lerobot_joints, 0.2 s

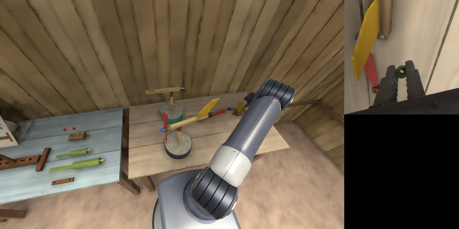R joints 51 71 41 13 72 11, 485 -457 120, 13 18 -98, -91 -37 -18, 15. Torso joints 550. Base. Head -12 52. Camera 15 136 809, 61 -13 -78, -20 -98 0
{"j1.pos": 51.4, "j2.pos": 70.8, "j3.pos": 41.2, "j4.pos": 12.7, "j5.pos": 71.8, "j6.pos": 11.5, "grip.pos": 13, "t1.pos": 549.9, "forward.pos": 0.0, "left.pos": 0.0, "turn_left.pos": 0.0, "pan.pos": -11.7, "tilt.pos": 51.6}

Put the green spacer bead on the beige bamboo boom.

{"j1.pos": 49.0, "j2.pos": 70.5, "j3.pos": 39.9, "j4.pos": 18.3, "j5.pos": 80.3, "j6.pos": 15.6, "grip.pos": 0, "t1.pos": 549.8, "forward.pos": 0.0, "left.pos": -0.1, "turn_left.pos": 0.0, "pan.pos": -11.7, "tilt.pos": 51.6}
